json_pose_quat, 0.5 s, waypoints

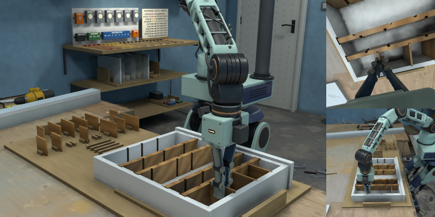R 522 399 853, 0 0 -100, -100 2 0, 5. Base. Camera 1201 867 1268, -69 -67 -26, -70 72 1
{"arm": {"position": [0.522, 0.399, 0.853], "rotation": [0.000, 0.701, -0.713, 0.001], "gripper": 0.005}, "base": [0.000, 0.000, 0.000]}

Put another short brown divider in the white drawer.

{"arm": {"position": [0.522, 0.399, 0.845], "rotation": [0.000, 0.701, -0.713, -0.002], "gripper": 0.001}}
